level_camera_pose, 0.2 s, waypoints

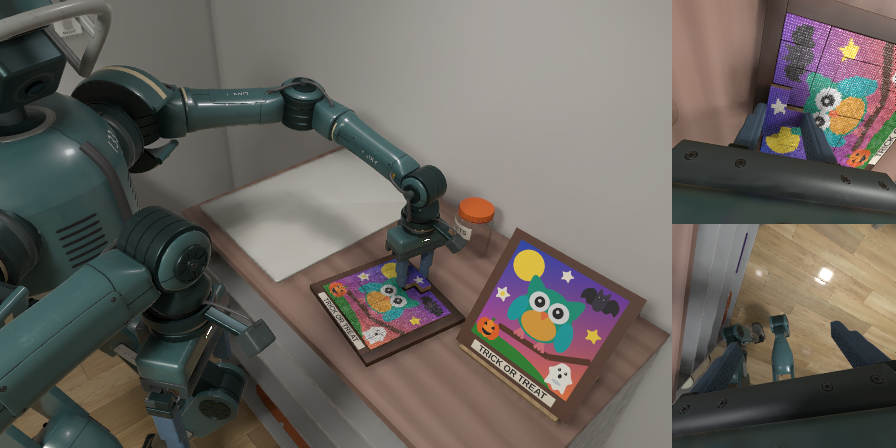R -145 506 349, 0 100 0, -20 0 -98, 110. L 155 717 764, 0 100 0, -88 0 -48, 44. Base. Camera 756, 0 61 79, 100 -1 0
R464626337500600500480500402110 L539679441500600500412500452044 B500500500

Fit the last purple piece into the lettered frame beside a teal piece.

L539681441500600500412500452040
